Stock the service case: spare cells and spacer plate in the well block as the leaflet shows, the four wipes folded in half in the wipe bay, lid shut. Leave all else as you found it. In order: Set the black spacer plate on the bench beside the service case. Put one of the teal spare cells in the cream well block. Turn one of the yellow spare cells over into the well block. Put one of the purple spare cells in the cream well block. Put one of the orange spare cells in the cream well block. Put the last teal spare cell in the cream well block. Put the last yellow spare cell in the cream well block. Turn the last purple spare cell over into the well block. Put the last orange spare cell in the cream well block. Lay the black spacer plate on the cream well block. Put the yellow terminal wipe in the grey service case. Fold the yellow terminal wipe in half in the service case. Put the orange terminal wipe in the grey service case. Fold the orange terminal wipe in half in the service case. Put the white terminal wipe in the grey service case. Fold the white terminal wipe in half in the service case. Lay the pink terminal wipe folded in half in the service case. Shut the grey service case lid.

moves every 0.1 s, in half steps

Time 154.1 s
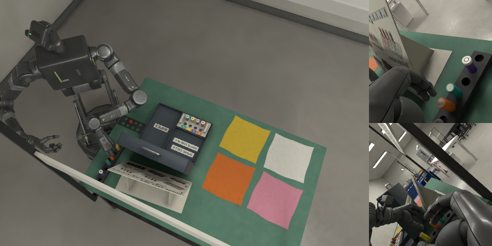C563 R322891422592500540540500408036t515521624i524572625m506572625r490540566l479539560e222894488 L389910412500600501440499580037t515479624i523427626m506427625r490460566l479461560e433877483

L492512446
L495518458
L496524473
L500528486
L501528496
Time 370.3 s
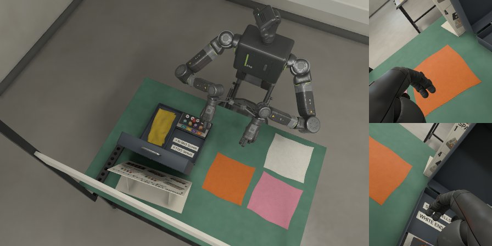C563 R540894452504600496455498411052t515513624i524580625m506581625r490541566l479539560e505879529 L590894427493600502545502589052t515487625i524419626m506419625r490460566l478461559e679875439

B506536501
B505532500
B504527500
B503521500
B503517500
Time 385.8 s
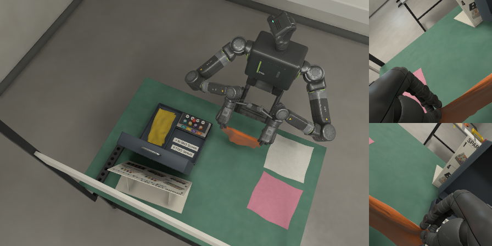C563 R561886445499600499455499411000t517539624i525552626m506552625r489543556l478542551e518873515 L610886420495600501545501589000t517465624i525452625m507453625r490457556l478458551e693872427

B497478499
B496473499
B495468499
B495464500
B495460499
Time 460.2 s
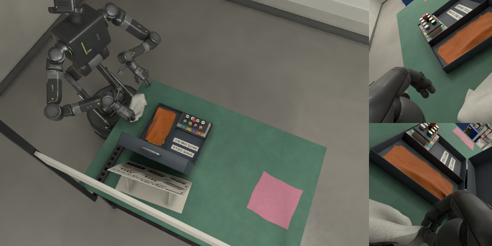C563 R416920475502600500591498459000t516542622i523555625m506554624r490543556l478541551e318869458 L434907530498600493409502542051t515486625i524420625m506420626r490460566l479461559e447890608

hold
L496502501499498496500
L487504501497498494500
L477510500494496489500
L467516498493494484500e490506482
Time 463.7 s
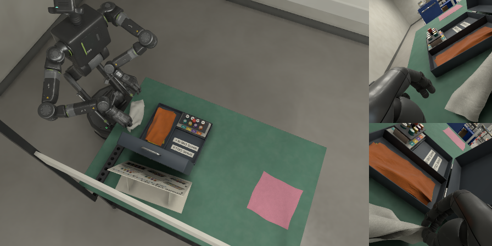C563 R414912460503600497591496458000t516542622i523555625m506554624r490543556l478541551e313863456 L419917522523596481409528532051t515486625i524420625m506420626r490460566l479461559e448847572

R499476490497500500500 L509494494501504507500
R499476490496500501500 L507494496500504506500
R499476490496500501500 L506494494501504504500
R500476492497500500500 L504494496501502504500
R500478492497500500500 L506496497501502504500
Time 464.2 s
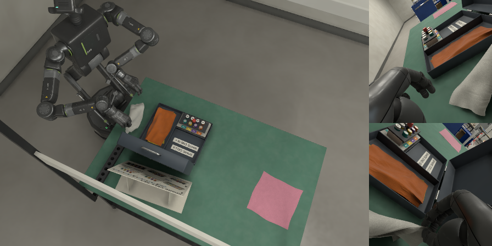C563 R414906457503600494591495458000t516542622i523555625m506554624r490543556l478541551e313861455 L420916520517597482409523535051t515486625i524420625m506420626r490460566l479461559e450844575

R499482493497500500500 L504498499501502504500
R499486496
R500490500
L499496501
R500496503
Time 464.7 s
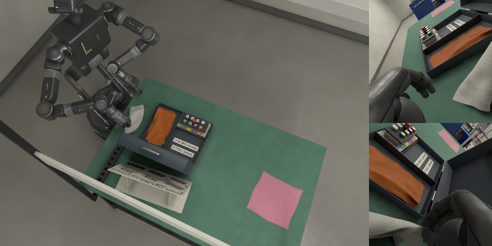C563 R414904455503600494591495458000t516542622i523555625m506554624r490543556l478541551e313860455 L421916520516597482409521536051t515486625i524420625m506420626r490460566l479461559e451844576

L500498503
hold
hold
L501500499501500501500t500497500i500502500m500503500
L503504494503502503500t500491500i500508500m500508500
L506510486503502503500t500487500i500512500m500512500
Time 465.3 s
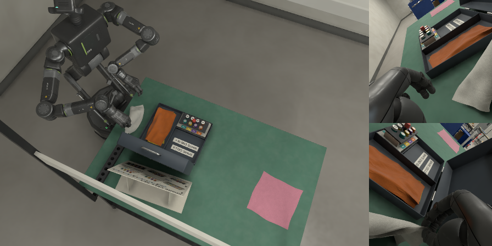C563 R414904455503600494591495458000t516542622i523555625m506554624r490543556l478541551e313860455 L421917519515597483409520536049t515485625i524421625m506421626r490460566l479461559e451844576

L510514479503502506500t500488500i500512500m500513500
L510516473506502509500t500499499i500501500m500502499e497502497
L513518470507502507500t500494499i500503500m500504499r500500499l500499499e496498493
Re499494499 L513520468507502507500t500497500i500504500m500502500r500500501l500499500
L514520469506502509500t500497500i500503500m500503500r500501500
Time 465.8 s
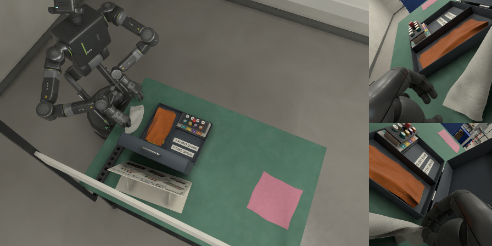C563 R414904455503600494591495458000t516542622i523555625m506554624r490543556l478541551e313859455 L424922511508599489409512539023t515472624i524433625m506434625r490460565l479461559e450845574

L513520470506504509500t500494499i500504499m500504499r500500498l500500499
L512520475507504507500t499500500i500501500m500501500r499500500l500500501
L510518479506502506500t500496499i500502499m500502499r500499500l501500500
L507518485t500502501i500500501m500499501r500500502l501500501
L504516493
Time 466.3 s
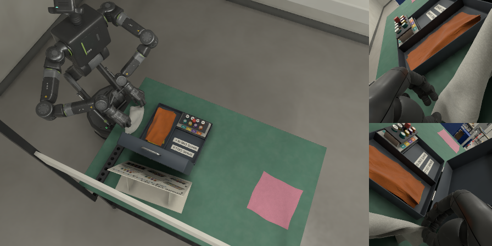C563 R414904455503600494591495458000t516542622i523555625m506554624r490543556l478541551e313859455 L427928504502600494409504541017t515469624i524436625m506437625r490460566l479460559e449848573

L503514497500500500500
L503514500
L501514501
L501512501
L501508501
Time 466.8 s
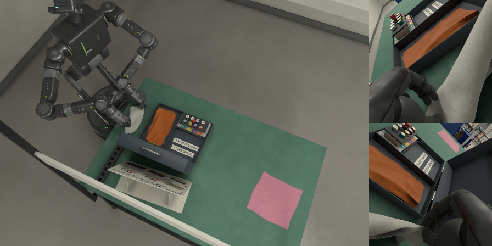C563 R414904455503600494591495458000t516542622i523555625m506554624r490543556l478541551e313859455 L427933503502600495409504541020t515471625i524436626m506436625r490460566l479461559e448851573

L500506503
L500506503
L500504503
L501504501
L504504501i500499500
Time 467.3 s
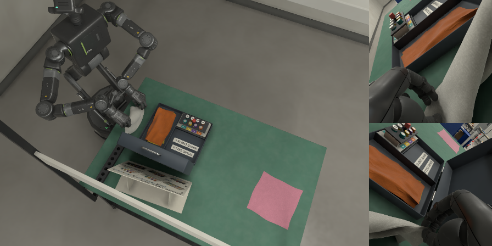C563 R414904455503600494591495458000t516542622i523555625m506554624r490543556l478541551e313859455 L428934503502600494409504541020t515471625i523437625m506436625r490460566l479461559e448852573

L506504500
L511504497
L516504499t500498499i501497500e500494497
L518504499t501496499e503496503
L520504497500500500500t501493499e501500501
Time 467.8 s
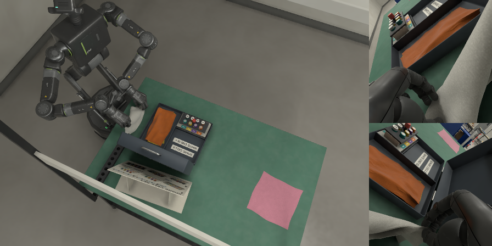C563 R414904455503600494591495458000t516542622i523555625m506554624r490543556l478541551e313859455 L429934502501600494409504542026t515477625i524436625m506436625r490460566l479461559e448852573

L521504496t501491498
L521504496t501489498i500501500
L521504496t501488498
L518504496t500492499i499501500m500502499r500500499
L518502496t501491498i499502499m500504498r500500498l500500498
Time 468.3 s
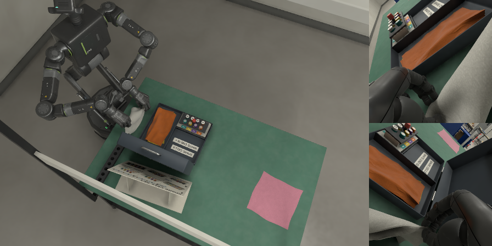C563 R414904455503600494591495458000t516542622i523555625m506554624r490543556l478541551e313859455 L434934500501600495409503542021t515472624i524436625m506436625r490460566l479461559e449851574

L517502497t501490497i499503499m500505498r500500497
L516502499t501492498r500500497l500500497
L513500499t500496499i500501500m500501500r500500497
L507498499r500500497l501500498
L506500500t500501501i500499501m500499501r500500497l500500498
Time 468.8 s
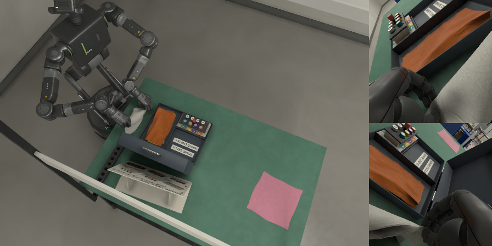C563 R414904455503600494591495458000t516542622i523555625m506554624r490543556l478541551e313859455 L437934499501600495409503542011t516465623i523438624m506440624r490460562l479461556e449852574

Lt500502501r500499498l500499498
Ll500499499
Lt500505501i501498500m500496501r500499505l500501505
Lt499505501r500499504
Lt499506501r500499504
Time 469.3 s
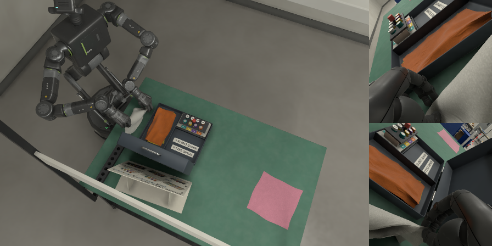C563 R414904455503600494591495458000t516542622i523555625m506554624r490543556l478541551e313859454 L438934499501600494409503542016t515468624i524436625m506436625r490459564l479461559e449852574

Lt499506501r500500502
Lt499506501
L500500503499500499500t499507501
L503500503499500496500t499507502r500501501
L504500501497500494500
L506500500497500494500
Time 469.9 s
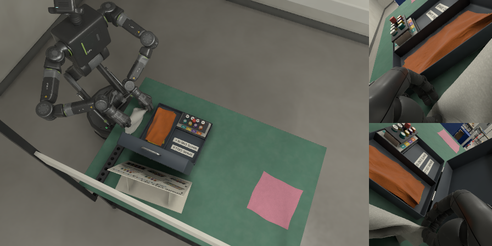C563 R414904455503600494591495458000t516542622i523555625m506554624r490543556l478541551e313859455 L439934498503600493409506542020t515471624i524435625m506436625r490460566l478461560e449852574

L508502500497500491500
L511502500497500491500e499516501
L513504499497500491500t499499500e500522506
R501498501 L514504500497500491500t499496499e499518504
L513504502496500493500t500492499
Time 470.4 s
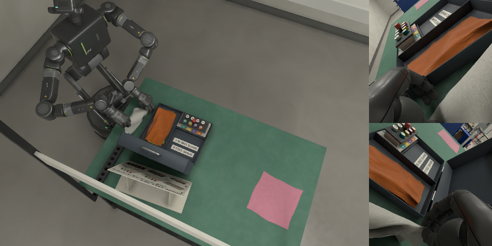C563 R414903455503600494591495458000t516542622i523555625m506554624r490543556l478541551e313859455 L441933497510599491410513542030t515480626i524435625m506436625r490460566l479461560e449854575

L513500502497498494500t499489498
L508494503t500488498
L503486503t500491498
L497478506t501499500
L493472507497502500500
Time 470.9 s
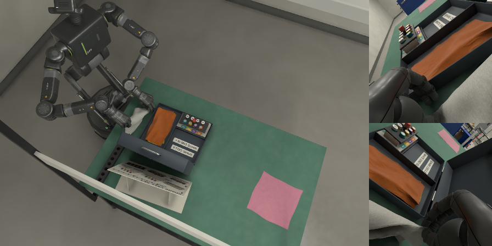C563 R414904455503600494591495459000t516542622i523555625m506554624r490543556l478541551e313859455 L443931497512599490410515541017t515468624i524435625m506436625r490460566l479461560e450853575

L490468510496502504500
L486464511496500507500
L480460514494500508500t500501500e513476513
L473462518491500508500e511476511
L466468519490498507500
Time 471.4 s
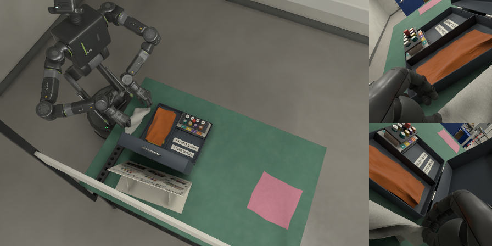C563 R414904455503600494591495458000t516542622i523555625m506554624r490543556l478541551e313859455 L438922500506599484409512541020t515470624i524435625m506436625r490460566l479461560e453848579

L456476521489496506500
L447484521489494503500
L449490519490494501500
L453494518490494501500
L464496515493496501500e492508489
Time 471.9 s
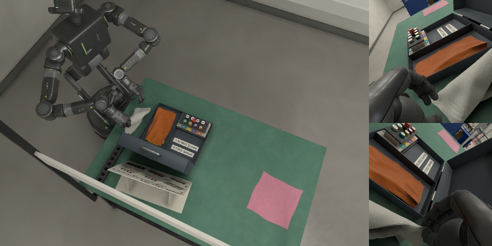C563 R414904455503600494591495458000t516542622i523555625m506554624r490543556l478541551e313859454 L425918505505597475407514535020t515471624i524435625m506436625r490460566l479461560e452850579

L476496510496498501500e493502490
L489498506497498500500e494504494
Le497502497
hold
hold
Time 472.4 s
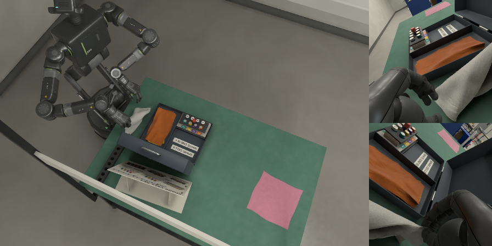C563 R414904455503600494591495458000t516542622i523555625m506554624r490543556l478541551e313859455 L422918506505596472407514533020t515471624i524435625m506436625r490460566l479461560e451851577

hold
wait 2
L497500500501498501500t500505500i500495500m500494500
R500498503 L496502499503496500500t500510500i500490500m500490500
R500500503 L493504496503492500500
R500502503 L490506490504490501500
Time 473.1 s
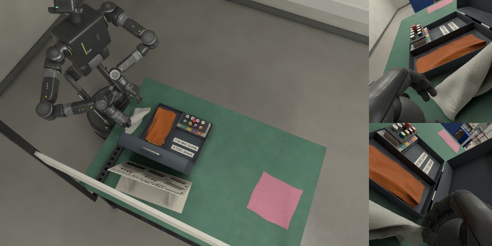C563 R414904455503600494591495458000t516542622i523555625m506554624r490543556l478541551e313859455 L420919504505597475405513529038t515479624i524426625m506427625r490460566l479461560e450852575

R500502503 L487510487506488500500
R500502503 L487512484508484500500
R500504503 L487510484508482500500e466526469
R499504504 L486510486508484500500e468538476
R499504504 L489514486506486500500e468540478
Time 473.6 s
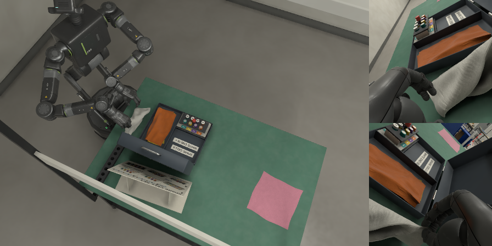C563 R414906455503600494591495458000t516542622i523555625m506554624r490543556l478541551e313860455 L417922500508598483402511516040t515480624i524425625m506426625r490460566l479461560e442858568

R500504503 L490514487506486500500e469534480
R500504503 L493514490506488500500e472526483
R500504503 L494516494506490500500e476528490
R500504503 L497518497504494501500e480528494
R500504503501500499500 L500518500504496501500e484526498
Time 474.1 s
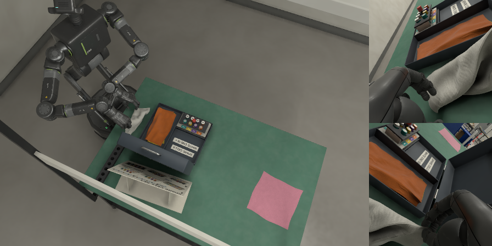C563 R414908455503600494591495458000t516542622i523555625m506554624r490543556l478541551e313860455 L416928498509599490401510507040t515480624i524425625m506426625r490460566l479461560e436867565

R500504503 L500518500503496500500e484524498
R499504501 L499516499503496500500e484522498
R499504501 L500514500503496500500e486524500
R499504501 L501512501e490520501
R500504503 L501510501e491518503
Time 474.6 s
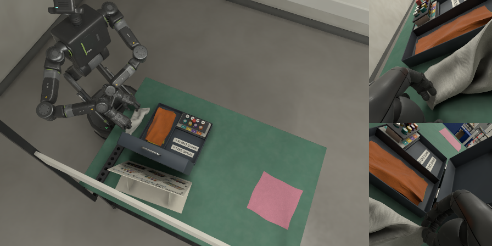C563 R414909455503600494591495458000t516542622i523555625m506554624r490543556l478541551e312861455 L416932497509599492401509505040t515480624i524425625m506426625r490460566l479461560e432873565

R500502503 L500508503e493518504
R500502503 L500506503e493516504
R500502503 L500504503e493516504
L500502503e493514504
Le494514503
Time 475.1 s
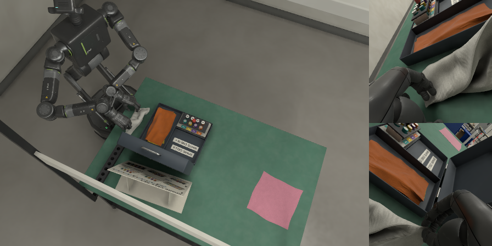C563 R414910455503600494591495458000t516542622i523555625m506554624r490543556l478541551e312861455 L416934497509599492401509505040t515480624i524425625m506426625r490460566l479461560e431877566

R500498503
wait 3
Lt500501500
L501500501t500496500i500503500m500504500
L507500501503500500500t500490500i500509500m500510500
L513502502t500488500i500511500m500512500
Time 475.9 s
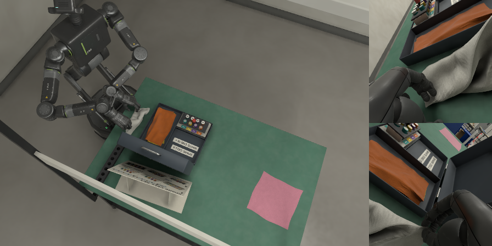C563 R414910455503600494591495458000t516542622i523555625m506554624r490543556l478541551e312862455 L416934497509599493401509505034t515479624i524429625m506430625r490460566l479461560e431878567

L518502502503498497500t500491500m500504500
L521502502501498493500t500494499i499501500m500502499r500500499l500500499
L521504502500500492500t501490497i499503499m500504498r500500497l501500498
L520504503499500490500t501487497i499504499m500507498l501500497e496510504
L517502503500500489500t501489497r500500497l501499497e493516504
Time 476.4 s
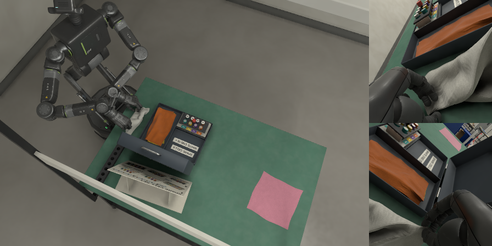C563 R414910455503600494591495458000t516542622i523555625m506554624r490543556l478541551e312862455 L421934497514599494401514504012t516466623i523438624m507439624r490460564l479461558e431878567

L508500503499500490500r500500497e490512501
L503498503499500493500t500497499i500502500m499502500r500500497l501500498e493506499
L500496503500500494500r500500497l500500498e494502497
L500498503t500498500r500500497l500500498e493506499
L500498503500500497500t500497500i500502500m500502500l500500498e493508501
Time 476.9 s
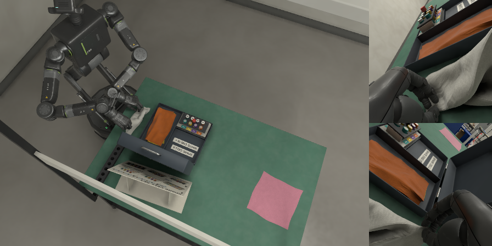C563 R414910455503600494591495458000t516542622i523555625m506554624r490543556l478541551e312862455 L423934497520598494402520505003t516460621i523441624m506443623r491460560l479460554e430880568

Lt500498500r500499497l500499498
Lt500499500l500499498
Lt500500501r499499498
Lt499502501i500500501m500500501r499498499l500499499
Lt499500500i500501500m500501500r499498501l500499501
Lt500495498i500504499m500504499r500499500l500499500
Lt500494498r500499500
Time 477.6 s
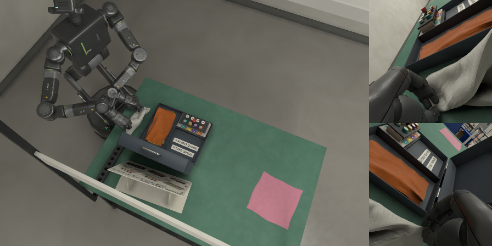C563 R414910455503600494591495458000t516542622i523555625m506554624r490543556l478541551e312862455 L423934497521598494402521505001t516460622i523443624m506445624r490458557l478458552e429881568

Lr500499499l500500499
Lr500499499
hold
Lr500500499
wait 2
L500498503
L501496501499500501500
L501492501
L500490503500500503500
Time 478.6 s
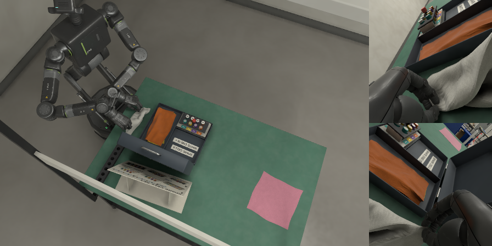C563 R414910455503600494591495458000t516542622i523555625m506554624r490543556l478541551e312862455 L423934497520598494402520505000t516459622i524444624m506445624r490457556l478459551e430881568

L500490503500500503500t500495499m500503499
L500488503500500503500
L500486503499502504500
L501486504500504506500t500495498i499503499m500504498
L501484504501504504500
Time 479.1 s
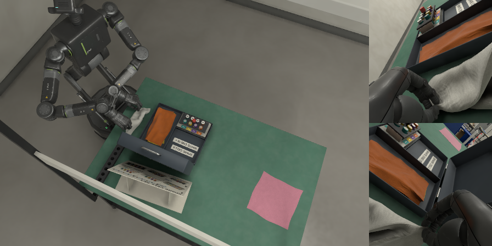C563 R414910455503600494591495458000t516542622i523555625m506554624r490543556l478541551e312862455 L423931497516599494401516506000t516458622i523444624m506445624r490457556l478459551e432880569

L500482506500504503500
L500484506499506504500
L500486506501506504500
L500488506501504504500
L500490503
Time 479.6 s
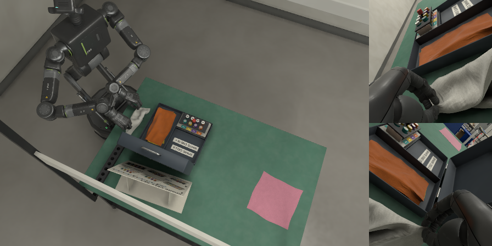C563 R414910455503600494591495458000t516542622i523555625m506554624r490543556l478541551e312862455 L423927498512599493401512511000t516458622i523444624m506446624r490457556l478459551e434878571

L500494503
L500496503500502500500
hold
hold
R500496503 L501496504
R500494503501500499500 L503492506499502501500
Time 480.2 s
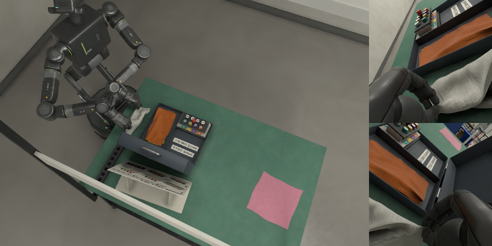C563 R414910455503600494591495458000t516542622i523555625m506554624r490543556l478541551e312862455 L423927498512599493401512512000t516458622i523444624m506446624r490457556l478459551e435878571

R500492503 L507486510499506501500
R499490504501500499500 L510480513500508503500
R500486503501500499500 L513474516500510503500
R500484503503500500500 L514472517500512503500
R500482503504500499500 L517472517499512504500
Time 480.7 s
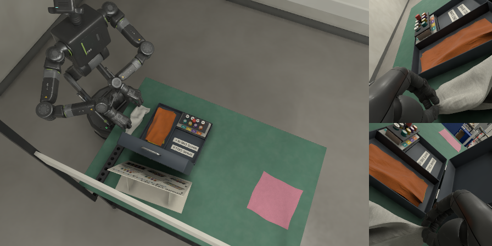C563 R414908455504600497591495458000t516542622i523555625m506554624r490543556l478541551e312861455 L426922501509599492402510520000t516458622i523444624m506446624r490457556l478459551e441876576

R500482503 L517472517499512504500e532478524
R500482503501500499500 L515470516500512503500
R501482504503498500500 L514468514500510503500
R501480504 L515464510500508503500
R503478506501500499500 L514464509501508501500
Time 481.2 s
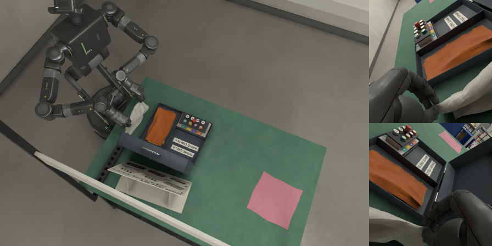C563 R414904456505600499591495459000t516542622i523555625m506554624r490543556l478541551e312859455 L430914504505600491405507529000t516458622i523444624m506446624r490457556l478459551e448871582

R503476506 L514462506501506501500
R503476506 L513462504501506501500
R503476506 L513462504500506500500
R504478507 L513462507500506500500
R504478507501500499500 L513462507501504501500
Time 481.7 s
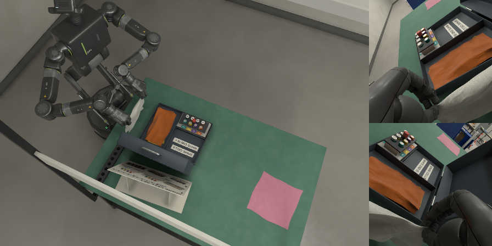C563 R415898457506600500591495459000t516542622i523555625m506554624r490543556l478541551e313858454 L434904505503600492407506535000t516458622i523444624m506446624r490457556l478459551e452865584

R503476506 L514462506501506501500e513474507
R503476506 L513462504500506500500e511472506
R503478506501500501500 L513462504500506500500
R503480506 L511466506
R501484504 L508472506500504500500
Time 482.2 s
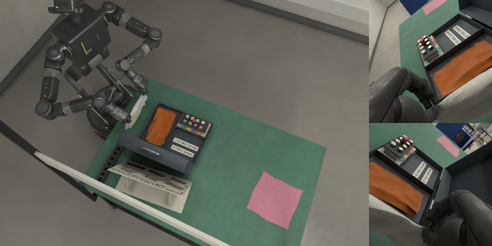C563 R416892457506600501591495459000t516542622i523555625m506554624r490543556l478541551e314856454 L437894506502600493408505540000t516458622i523444624m506446624r490457556l478459551e455859586

R501490504 L507480504
R501492504 L506486503
hold
hold
hold
